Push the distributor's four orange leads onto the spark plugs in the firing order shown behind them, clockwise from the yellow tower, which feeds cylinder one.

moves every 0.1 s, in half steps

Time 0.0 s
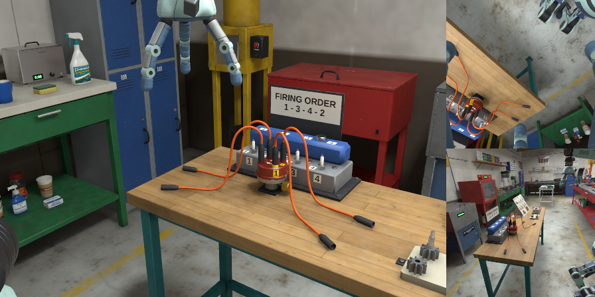C522 R486538427500600500406500535142t500418647i571541647m429541647e409505401

hold
B503499498
B512495492
B524491483
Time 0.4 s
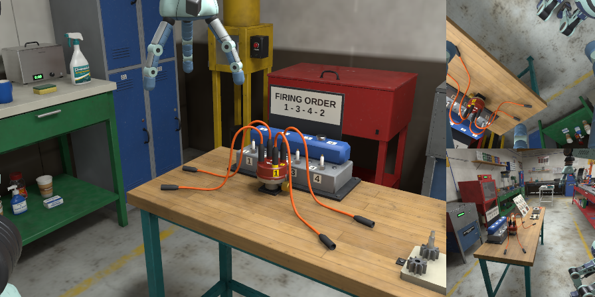C522 R487537427501600500407500536142t500418647i571541647m429541647e410505403

B536486475
B544483469
B551480464
B556477460
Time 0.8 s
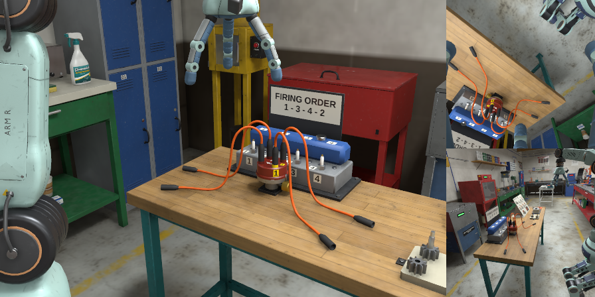C522 R506538435500600500411500546142t500418647i571541647m429541647e424505417

B558476459
B558476459
B554478461
B548480465
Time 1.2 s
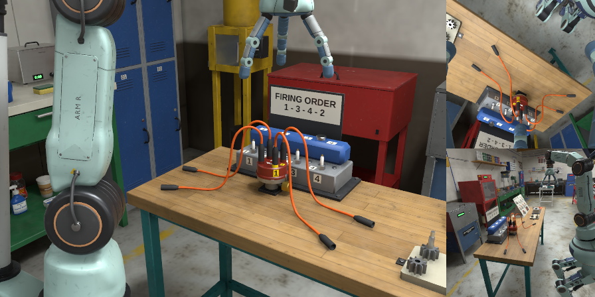C522 R530538443500600500417500556142t500418647i571541647m429541647e446505434

B541484471
B532488478
B520492486
B508497494
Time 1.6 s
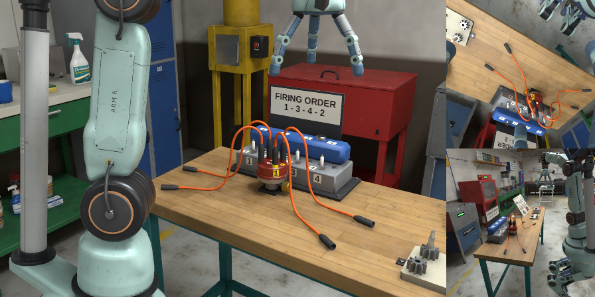C522 R542538445500600500421500561142t500418647i571541647m429541647e460505443

hold
hold
hold
hold
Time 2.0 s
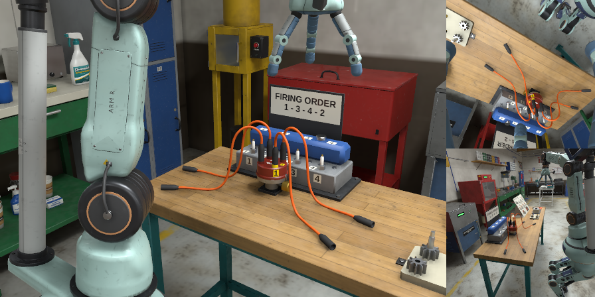C522 R541538444500600500421500561142t500418647i571541647m429541647e459505443

hold
hold
R503514507496506500500t500504500i496498500m504498500
R507534519490514497500t500512500i490494500m510494500
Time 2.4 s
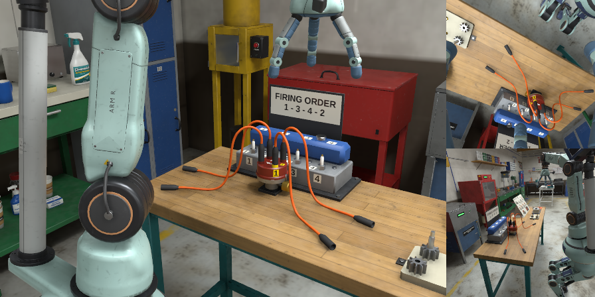C522 R541540446500600497423502564142t500421647i568539647m432539647e459505443

R512562532483524496500i490494500m510494500
R516584541478532493500t500510499i491495499m509495499
R518600547475534490500t500507500i491495500m509495500
R518606547474530489500t500505500i490495500m510495500
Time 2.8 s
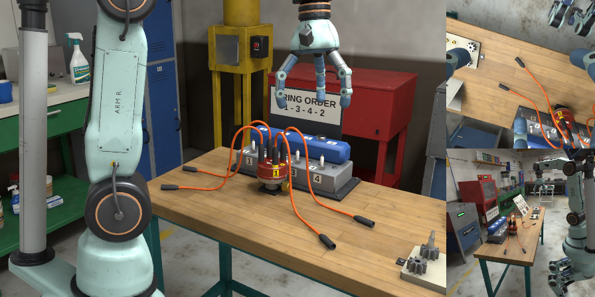C522 R545559454503598480440518578114t500434647i556532647m444532647e459505443

R517606543477526485500t500505500i490494500m510494500
R516606541481522484500t500506500i490494500m510494500
R515610539481518484500t500508500i490494500m510494500
R515610539483516483500t500508500i490494500m510494500
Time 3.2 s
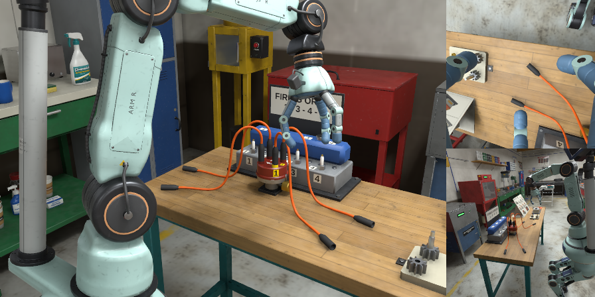C522 R548580461509593465454535581093t500440647i545526647m455526647e466507446

R514610537485514482500t500509500i490494500m510494500
R511610534487510484500t500508500i490494500m510494500
R512610530490508485500t500509500i489494500m511494500
R511612528490508487500t500511500i489494500m511494500
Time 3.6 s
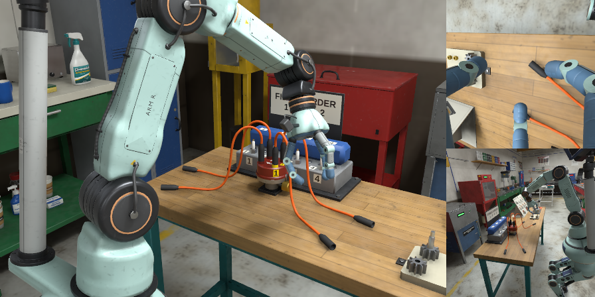C522 R552608469517586452467550580065t500452647i532518647m468518647e477511454

R509610524492506490500t500512500i489494500m511494500
R508604521495504491500t500512500i491494500m509495500
R506590515495504493500t500512500i495497500m505497500
R503570507495502498500t500512500i496498500m504498500
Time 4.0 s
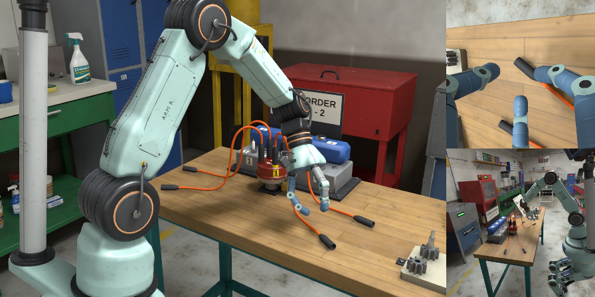C522 R554629473520582447473557578040t500468647i522513647m478513647e488520465

R501548504t500505498i493496497m507496497
R501528502498500501500t500519492i475485486m526485486
R500512500t500506498i494496497m506496497
Rt500519493i481489488m519489488
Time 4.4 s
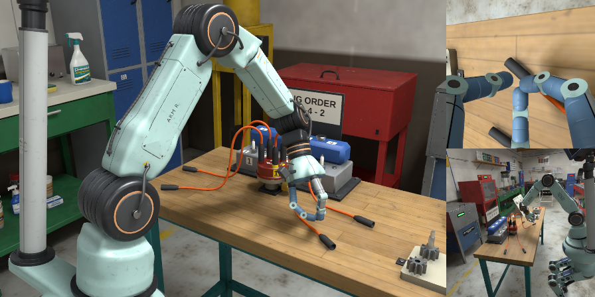C522 R554634473519582446473558577008t500481643i508504640m492504640e492524469

R500500500t500494505i514509507m486508507
Rt500493504
R502502499
R510516494
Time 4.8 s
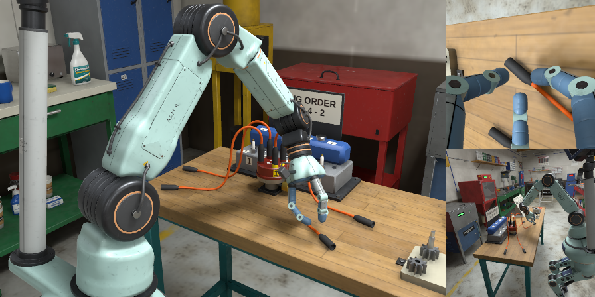C522 R554635473520582446473558577029t500477646i520511646m481511646e492524469

R522530489501498502500
R521534488m499501500
R516532487
R512526487
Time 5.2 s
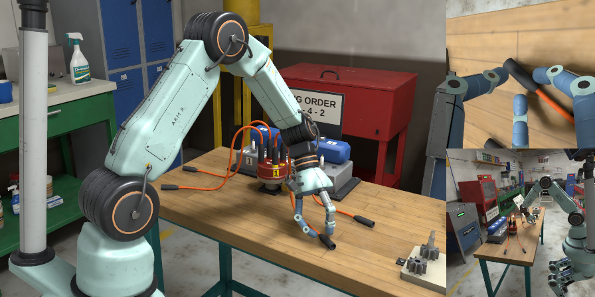C522 R558642470519582446472557577032t500476646i521512647m479512647e497528470

R508520488
R504516488
R503512490
R500508496
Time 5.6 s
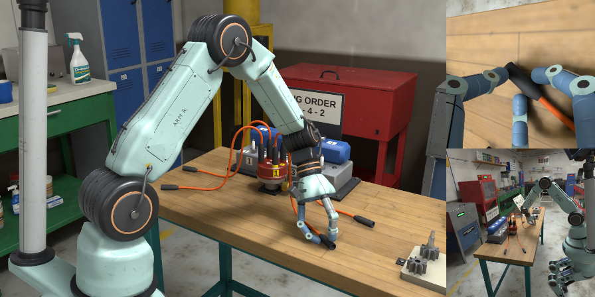C522 R559645469519582446472557577030t500476646i520510646m480510646e499529470

hold
Rm499503501
hold
Ri490496501m510496501
Ri486494501m514494501
Ri488496501m512496501
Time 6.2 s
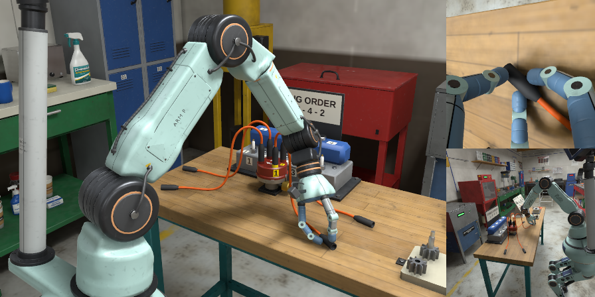C522 R559645469519582446472557577022t500476646i515506647m485506647e499529470

Ri493501501m506501501
Ri494504500m506504500
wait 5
Ri482494489m518494489
hold
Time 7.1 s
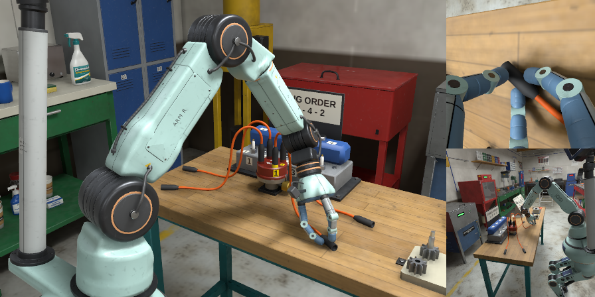C522 R559645469519582446472557577020t500476646i514504649m485504649e499529470

Rm518495489
Ri483498491m517498491
Ri483499492m517499492
hold
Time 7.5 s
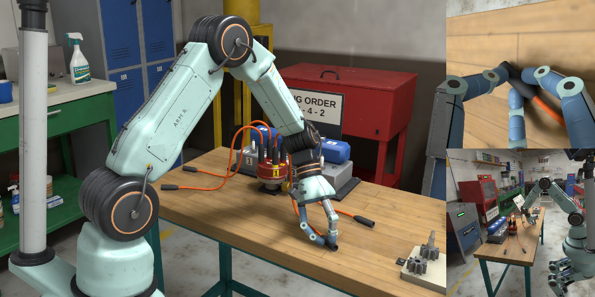C522 R559646468519582446472557577019t500476646i514502647m486502647e499529470

hold
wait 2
R501482502502500495500
R500460504505502490500
R495430515509504484500
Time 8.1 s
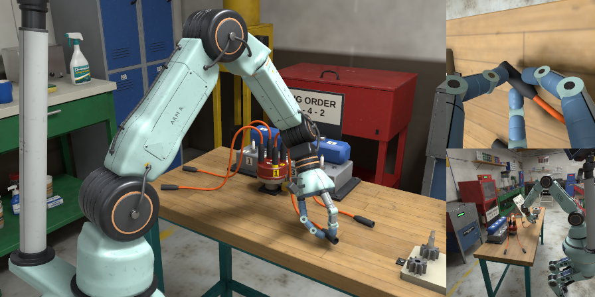C522 R559639469523582448476556579019t500476646i514502647m486502647e496526469

R494408530515508477500
R492398546519510471500
R490400557520510469500
R488406569522512468500
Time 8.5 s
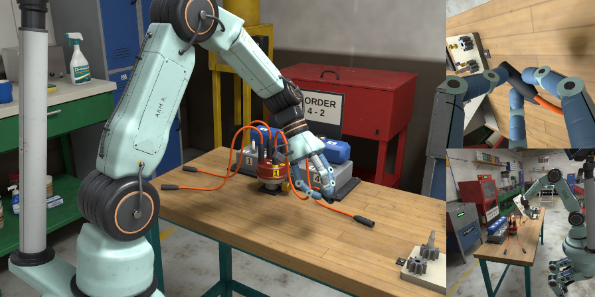C522 R558617480539582458493548588019t500476646i514502647m486502647e482516462

R487412576526512468500
R482416582530514471500
R479420585532514472500
R476426589534516472500
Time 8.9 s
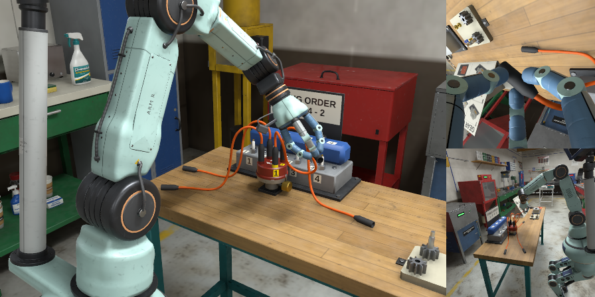C522 R555601497552580470510529595019t500476646i514502647m486502647e472511457

R473432592535518474500
R469436596538520477500
R466444595541522480500
R461448599545526478500
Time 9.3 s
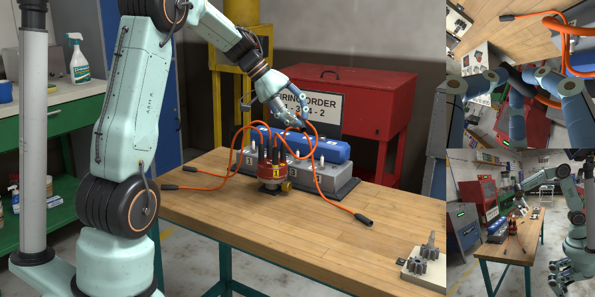C522 R548587518562576483528499596019t500476646i514502647m486502647e469510458

R456456603548528479500
R451466601549530483500
R447472600552532484500
R443480602554536485500
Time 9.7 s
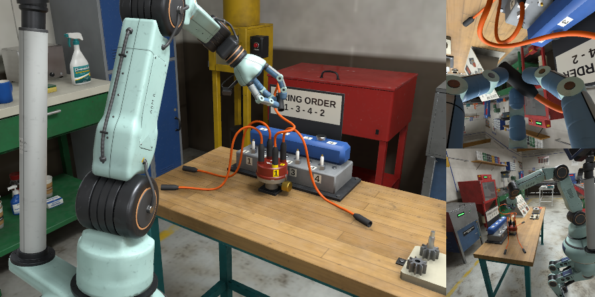C522 R536577543571570495548456576019t500476646i514502647m486502647e467512465

R440490600557538486500
R438502601560542488500
R441516596561544487500
R448538587560546488500
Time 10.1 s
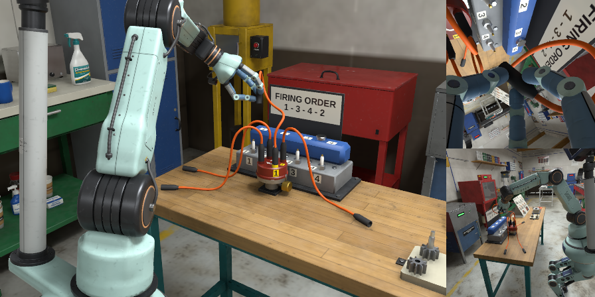C522 R525578563577564500560429537019t500476646i514502647m486502647e465519479

R457562577553544488500
R477586556539538489500
R496602534524532489500
R508592514510520492500
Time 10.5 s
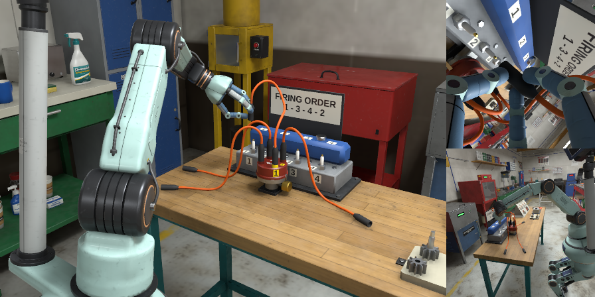C522 R520598575582557493557418494019t500476646i515503647m486502646e463533496

R510576505503512497500
R507550502499506498500
R504530500
R503514501
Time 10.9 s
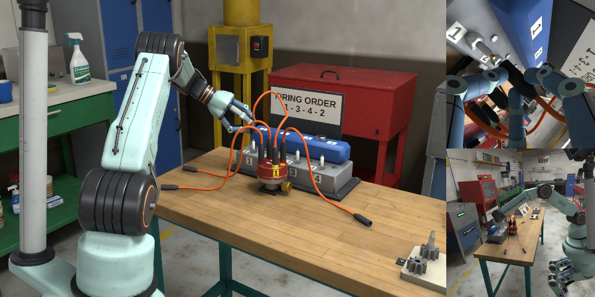C522 R521607576582556490555417492019t500476646i515504648m487501646e463540502

R502504499500500500500
hold
hold
R500506500494500500500
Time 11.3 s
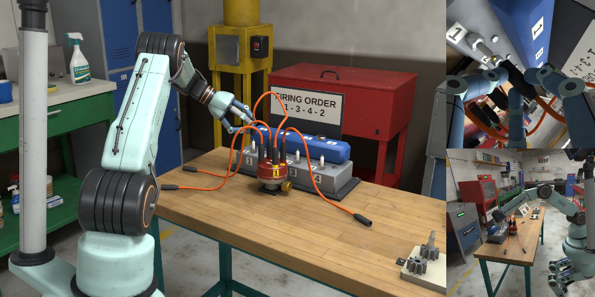C522 R522608576582556489555417493019t500476646i515505648m487501646e463540502

R500514500489500498500
R500516500490500497500
R500516500493500498500
R500514500
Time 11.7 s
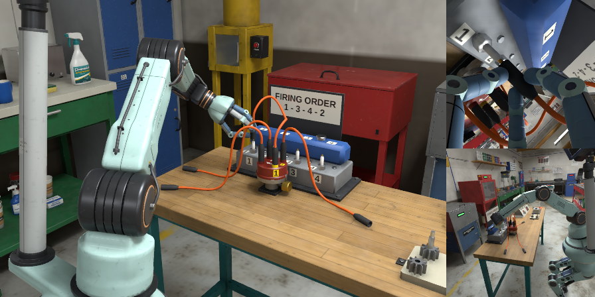C522 R522611576583554485555416498019t500476646i515505648m487501646e463544505

R500514500
R500516500
R500516500
R500518500
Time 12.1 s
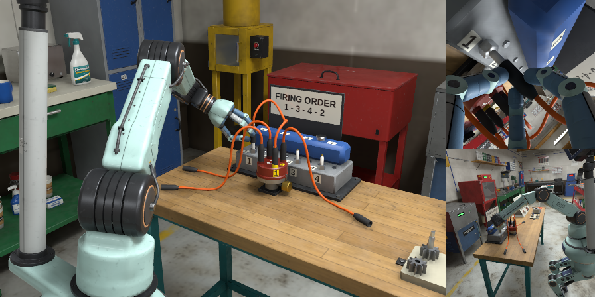C522 R522614575583554485555416498019t500476646i515505648m487501646e463545506

R500522500499500498500
R500522500
R498520501
R498520501
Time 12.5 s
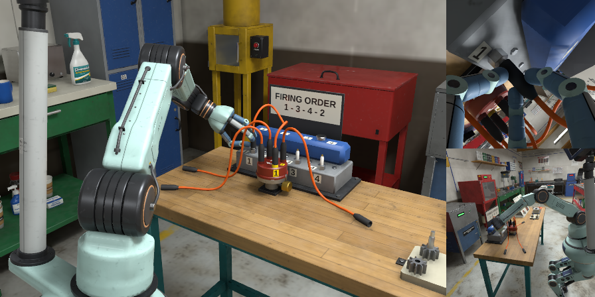C522 R522619576583553485554416499019t500476646i515505648m487500646e463548507

R500518500
R500512500i482493491
Ri482490490m515500494
hold
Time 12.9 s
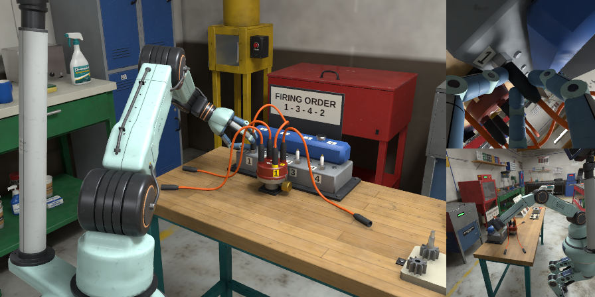C522 R522621575583553485554416498020t500476646i514510648m488501645e463549508

hold
R498502501i491494495m507500497
R498500501500500504500i500501500m500499500
R500498500502500516500t500498500i501503500m498501500
R504494499507500534500t500495500i503503500m496502500
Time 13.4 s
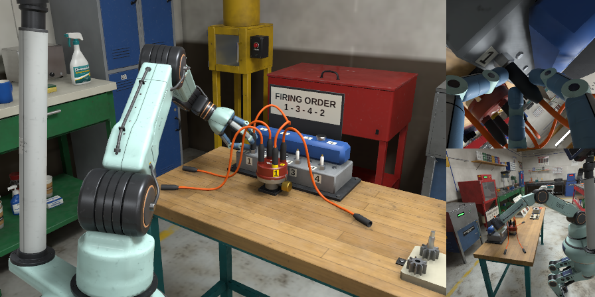C522 R521621575582556485556417499021t500476646i516510649m488500645e464547507

R509488496512502558500t500494500i509505499m489510501
R512482498515504578500t500499500i509504497m489511501
R514474499518504590500t500502500i506503497m493509501
R515472501520502591500i501500499
